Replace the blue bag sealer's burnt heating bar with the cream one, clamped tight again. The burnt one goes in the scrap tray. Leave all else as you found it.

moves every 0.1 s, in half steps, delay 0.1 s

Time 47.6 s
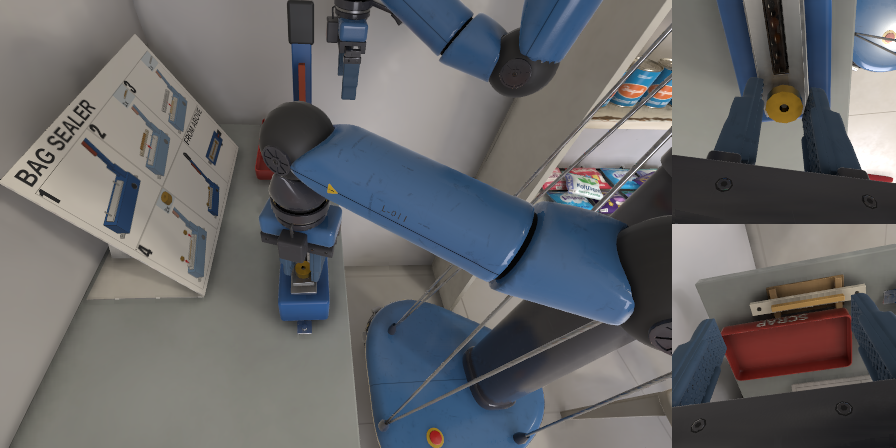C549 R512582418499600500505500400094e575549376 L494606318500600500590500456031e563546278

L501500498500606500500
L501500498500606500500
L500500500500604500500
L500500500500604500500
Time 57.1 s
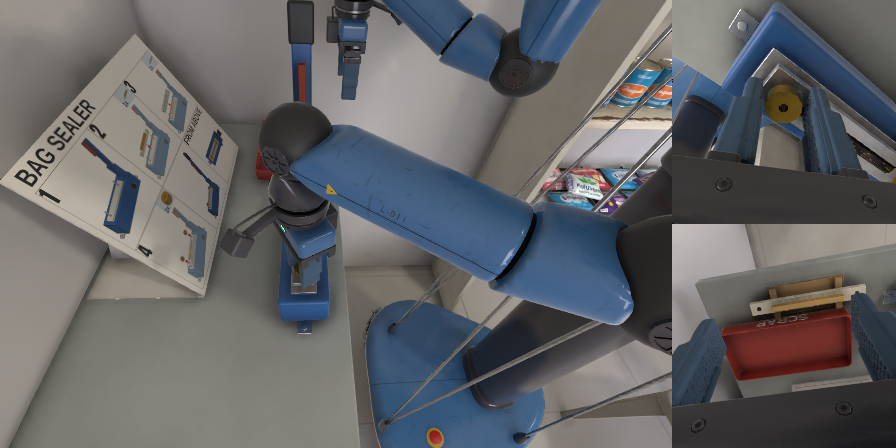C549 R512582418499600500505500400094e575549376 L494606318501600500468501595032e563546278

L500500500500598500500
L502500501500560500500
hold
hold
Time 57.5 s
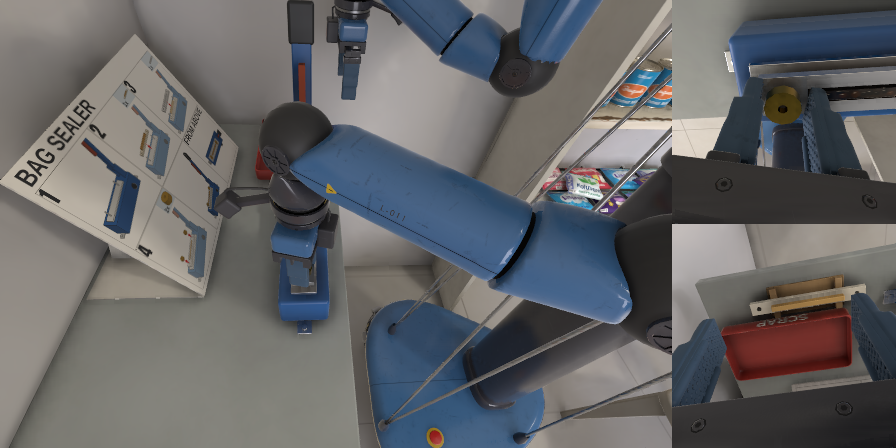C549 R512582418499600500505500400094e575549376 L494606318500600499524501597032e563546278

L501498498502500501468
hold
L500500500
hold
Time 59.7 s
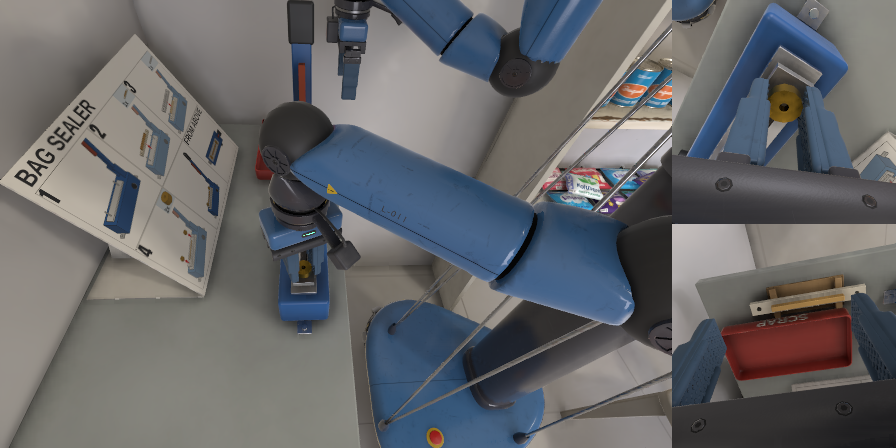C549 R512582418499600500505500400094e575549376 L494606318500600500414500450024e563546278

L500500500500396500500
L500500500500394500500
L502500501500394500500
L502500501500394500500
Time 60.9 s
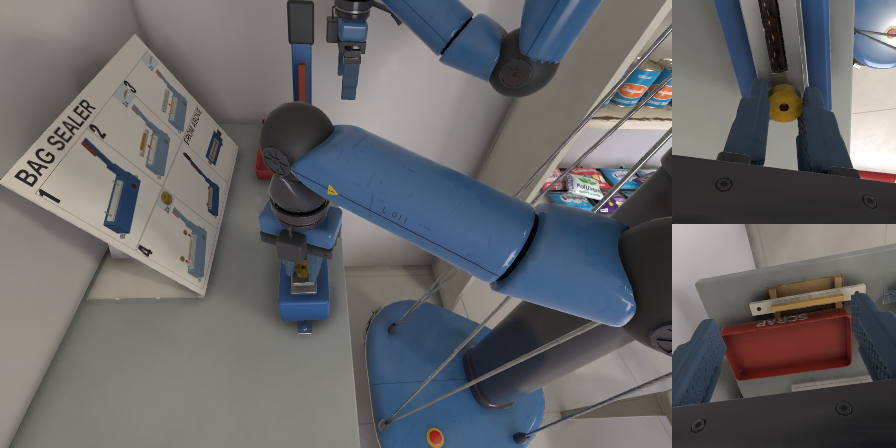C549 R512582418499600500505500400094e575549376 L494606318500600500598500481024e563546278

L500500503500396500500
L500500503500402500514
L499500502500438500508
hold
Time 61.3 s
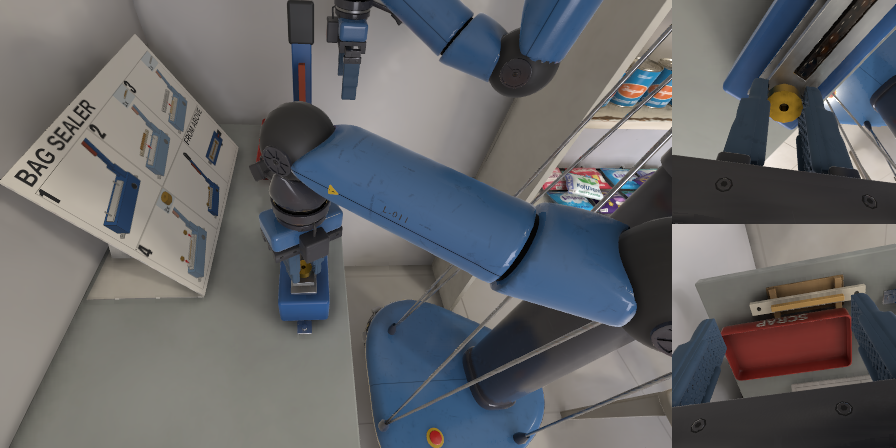C549 R512582418499600500505500400094e575549376 L494606318500600500583500555024e563546278

hold
L500500500500500500500
hold
L501498498500508500500
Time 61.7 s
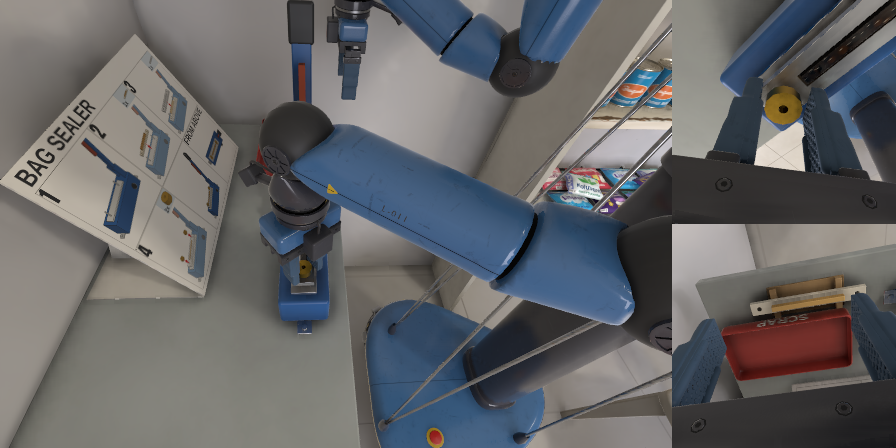C549 R512582419499600500505500400094e575549376 L494606318500600500578500563032e563546278

L500498500500546500500
L500500500500584500500
L500500500500602500500
L500500500500606500500
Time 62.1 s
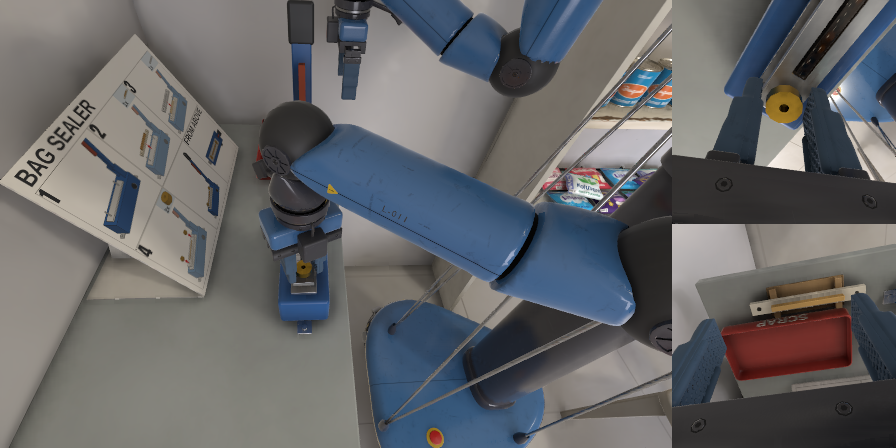C549 R512582418499600500505500400094e575549376 L494606318500600500597500525032e563546278

L500500500500606500500
L500500500500604500500
L502500501500604500500
L502498501500606500500
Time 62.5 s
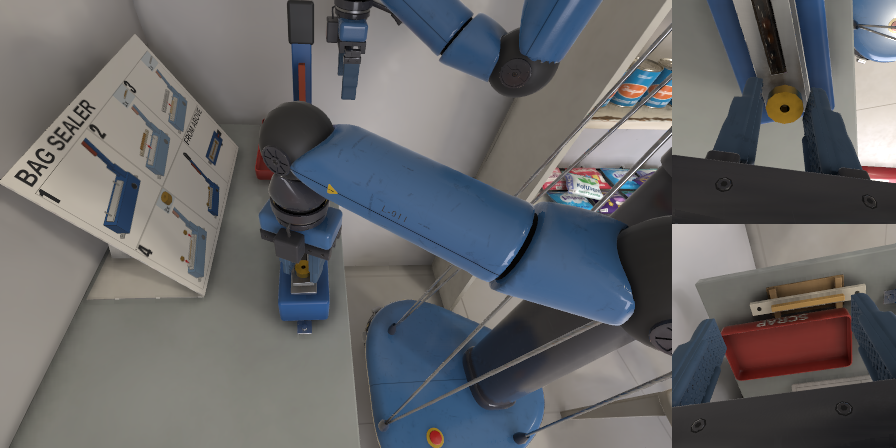C549 R512582418499600500505500400094e575549376 L494606318500600500590500456032e563546278

L500498500500606500500
L500500500500606500500
L500500500500604500500
L501500498500604500500
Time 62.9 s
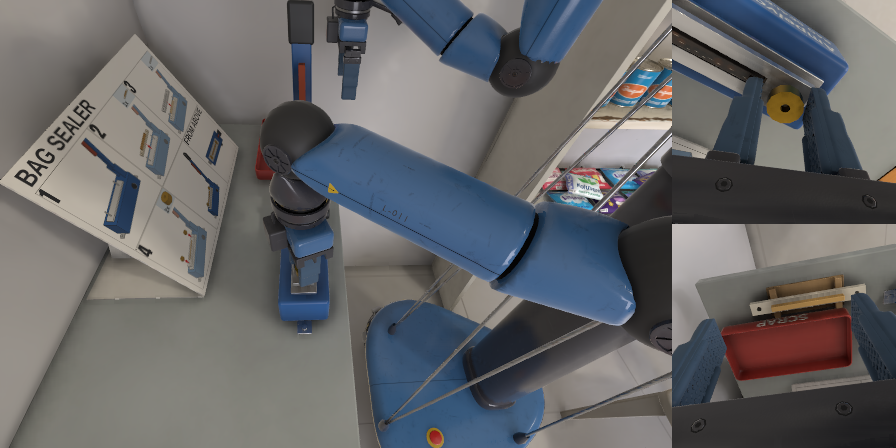C549 R512582418499600500505500400094e575549376 L494606318500600500530500405032e563546278

L501500498500606500500
L500500500498606499500
L500500500498606499500
L500498500500606500500
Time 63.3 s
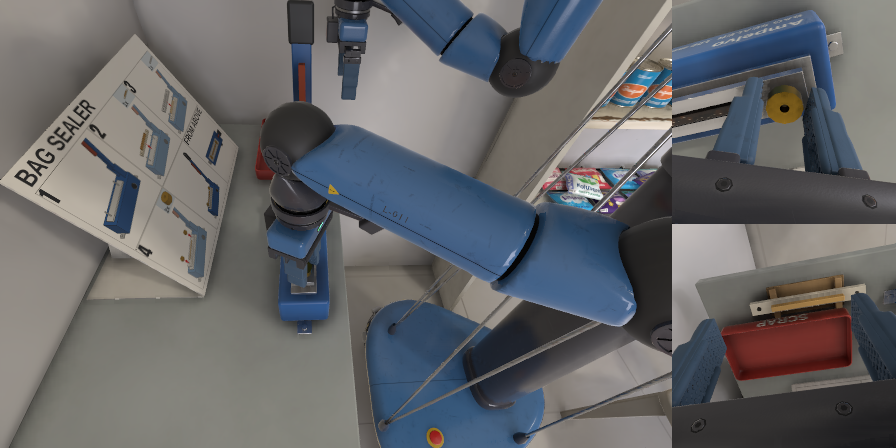C549 R512582418499600500505500400094e575549376 L494606318500600500443500418032e563546278

L500498500500604500500
L500500500500604500500
L500500500500606500500
L500500500500606500500
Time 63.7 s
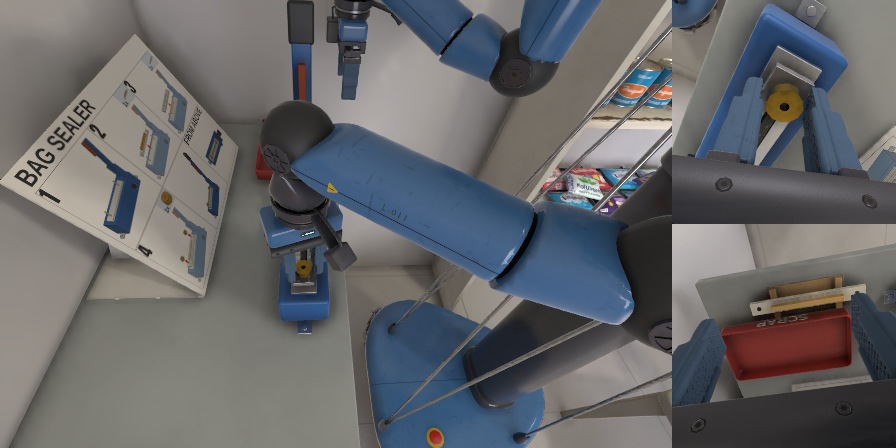C549 R512582418499600500505500400094e575549376 L494606318500600500401500484032e563546278

L500500500500606500500
L500500500500606500500
L500498500500604500500
L500498500500604500500
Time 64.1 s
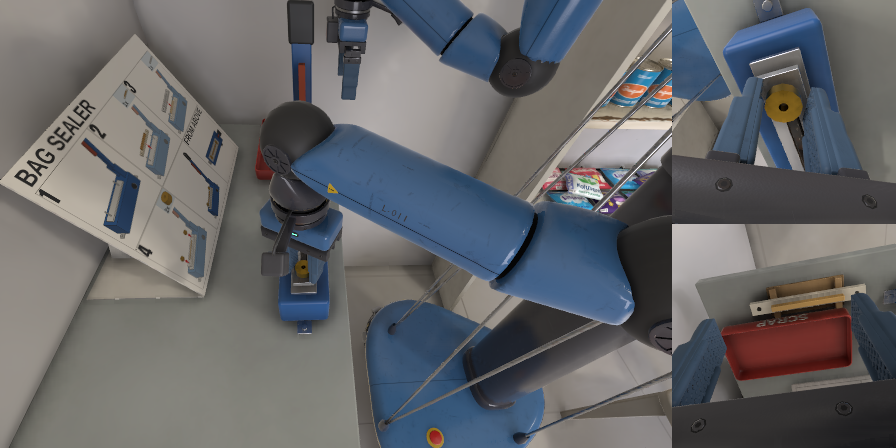C549 R512582418499600500505500400094e575549376 L494606318500600500414500552032e563546278

L500500500501606498500
L501500498501606498500
L500500500500604500500
L500500500500598500500
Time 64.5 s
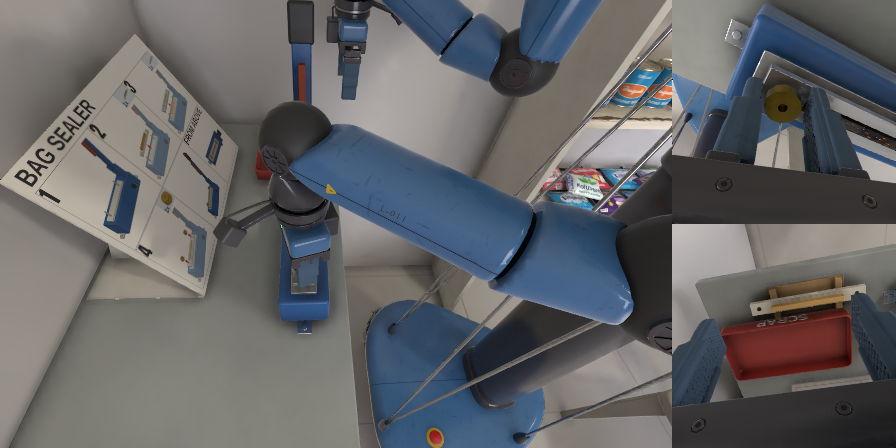C549 R512582418499600500505500400094e575549376 L494606318501600500488500599032e563546278

L500498500500562500500
hold
hold
L500500500500500500468
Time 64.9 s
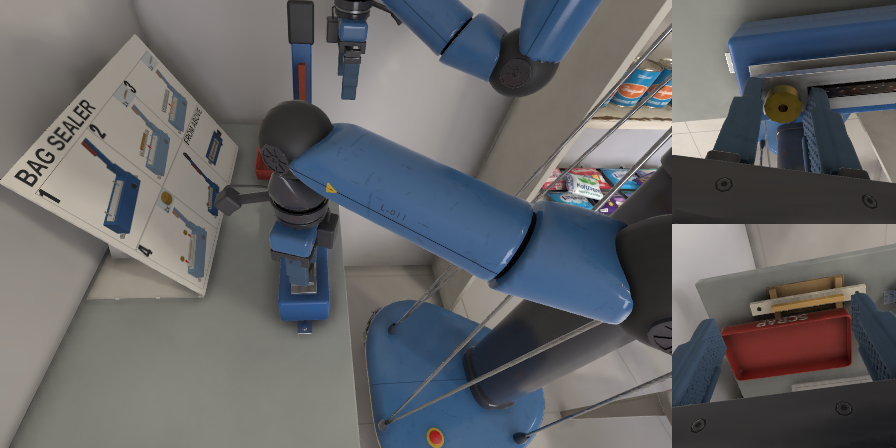C549 R512582418499600500505500400094e575549376 L494606318500600500525500597032e563546278

hold
hold
hold
hold
hold
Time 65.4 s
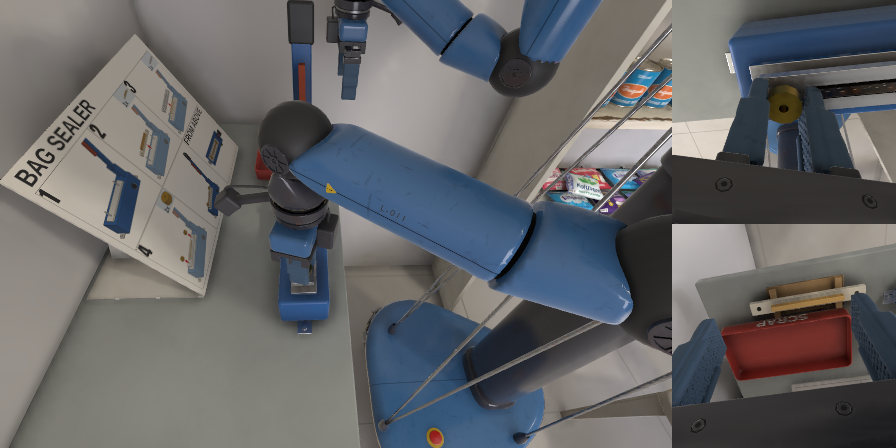C549 R512582418499600500505500400094e575549376 L494606318500600500525500597024e563546278

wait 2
L502500501500454500500
L502500501500410500500
L502500501500396500500
L502500501500394500500
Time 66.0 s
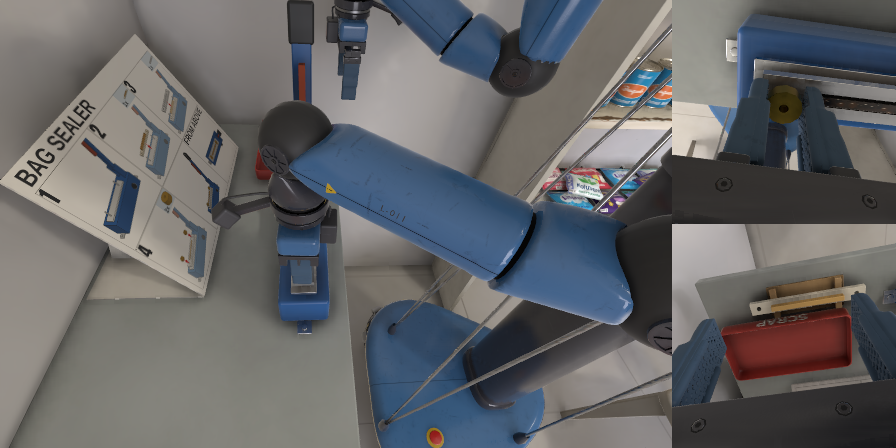C549 R512582418499600500505500400094e575549376 L494606318501600500492500600024e563546278

L502500501500394500500
L502500501499394502500
L502500501499394502500
L502500501500394500500
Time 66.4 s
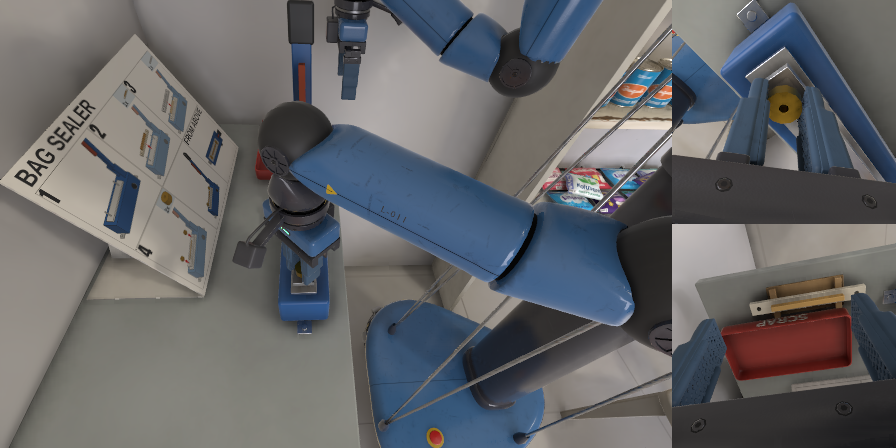C549 R512582418499600500505500400094e575549376 L494606318500600500417500555024e563546278

L500500503500394500500
L500500503500394500500
L500498503500394500500
L500498503500394500500
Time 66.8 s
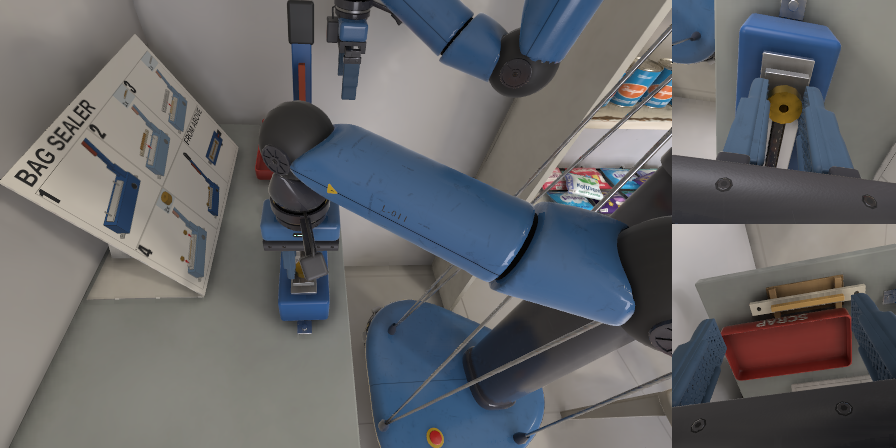C549 R512582418499600500505500400094e575549376 L494606318500600500402500478024e563546278

L500498503500394500500
L499498502500394500500
L499498502500394500500
L499498502499396502500
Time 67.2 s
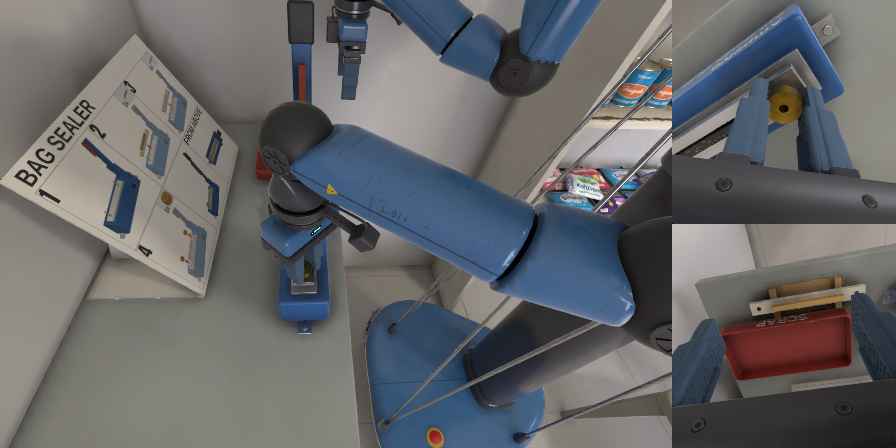C549 R512582418499600500505500400094e575549376 L494606318501600500449500414024e563546278

L499498502499394502500
L499498502500394500500
L499498502500396500500
L499498502499394502500
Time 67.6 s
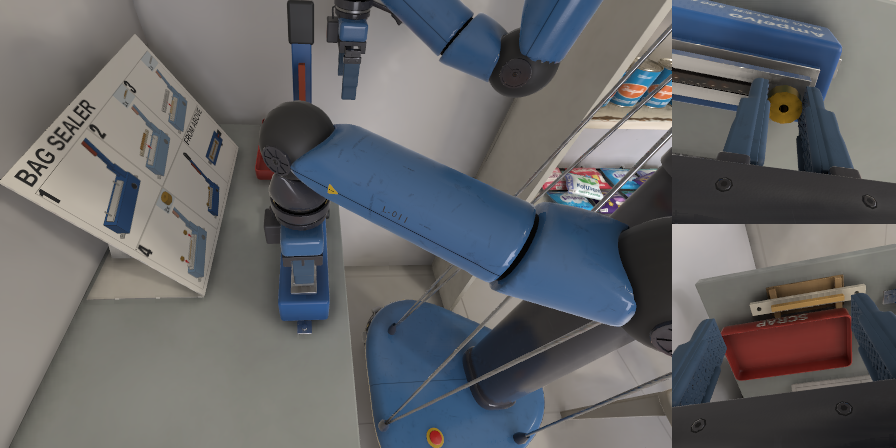C549 R512582418499600500505500400094e575549376 L494606318500600500517500401024e563546278

L499498502500394500500
L500498500500394500500
L500498500498394499500
L500498500498396499500
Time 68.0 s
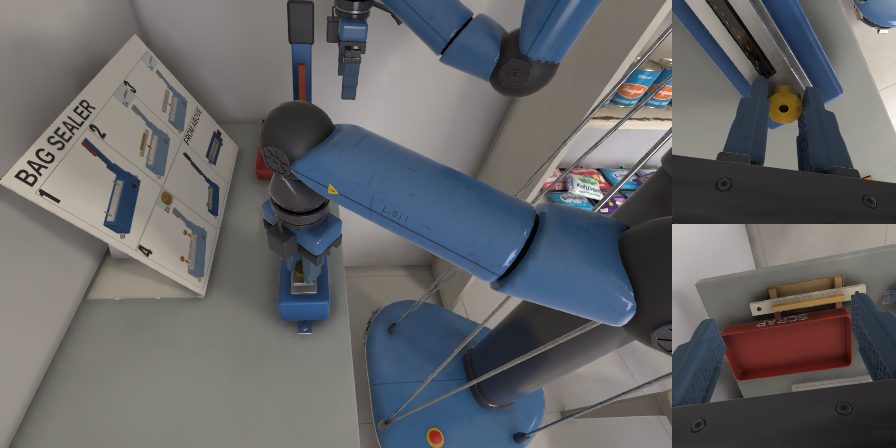C549 R512582418499600500505500400094e575549376 L494606318500600500583500444024e563546278

L500500500500394500500
L500500500499394502500
L500498500499396502500
L500498500500404500500
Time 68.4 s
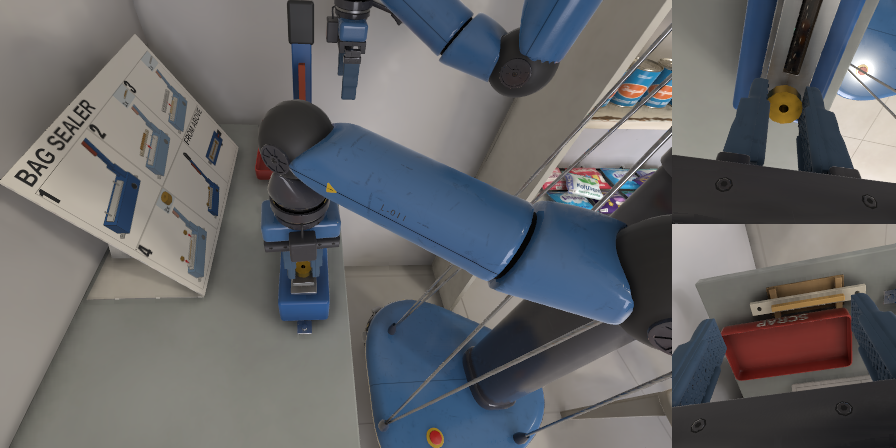C549 R512582418499600500505500400094e575549376 L494606318500600499595500531024e563546278

L501500498500440500500
L501500498500478500500
hold
hold
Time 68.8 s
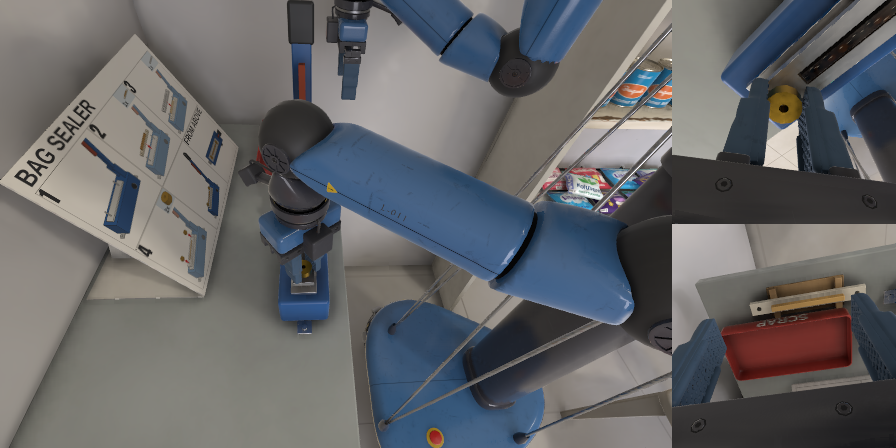C549 R512582418499600500505500400094e575549376 L494606318500600500577500563024e563546278

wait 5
L501498498
L501494498
L501494498
L500494500
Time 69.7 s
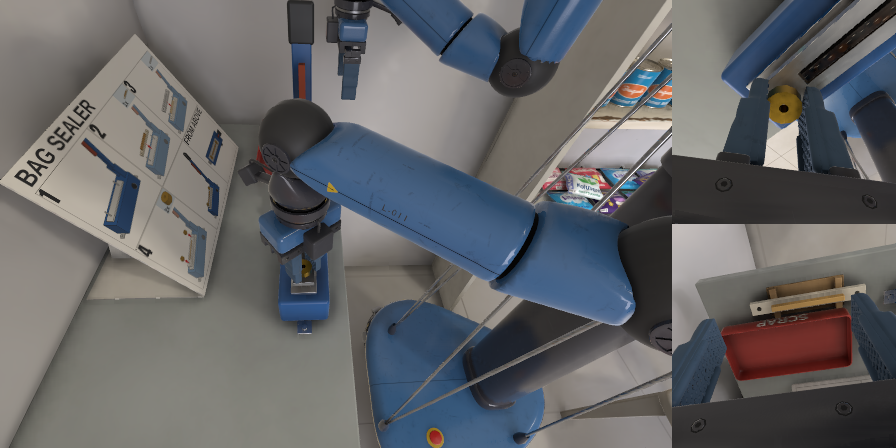C549 R512582419499600500505500400094e575549376 L494605318500600500578500563024e563546278

L500492500
L502492501
L502492501
L500492500
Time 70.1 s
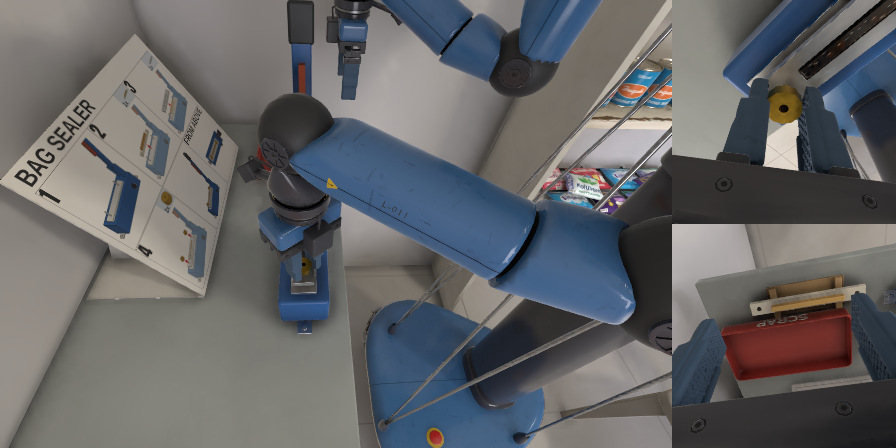C549 R512582418499600500505500400094e575549376 L494604318500600500578500563024e563546278

hold
hold
hold
L502486494500514500500
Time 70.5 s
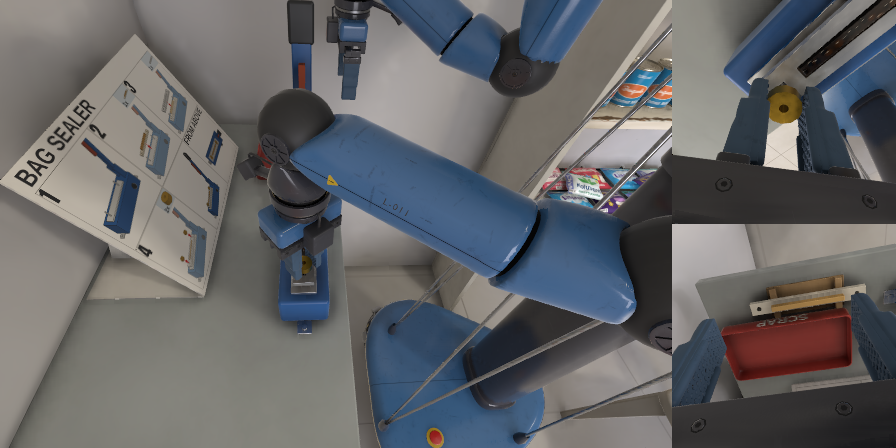C549 R512582418499600500505500400094e575549376 L494603318500600500578500563024e563546278

L502478488500532500500
L501484480500552500500
L502494476500568500500
L502502473500574500500
